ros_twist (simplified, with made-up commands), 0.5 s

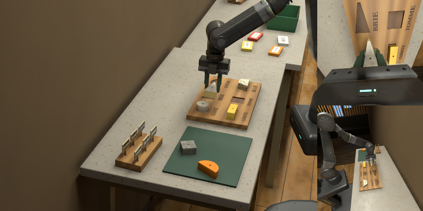R 505 -49 99, 0 1 -100, -96 30 0, 34. Base. Camera 757 1748 991, -2 -88 -48, -100 1 3

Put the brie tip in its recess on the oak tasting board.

twist: {linear: {x: -0.012, y: -0.170, z: -0.060}, angular: {x: 0.01, y: 0.01, z: -0.03}}
gripper: {position: 0.032}
cmd_vel: {linear: {x: 0.000, y: 0.000}, angular: {z: 0.000}}
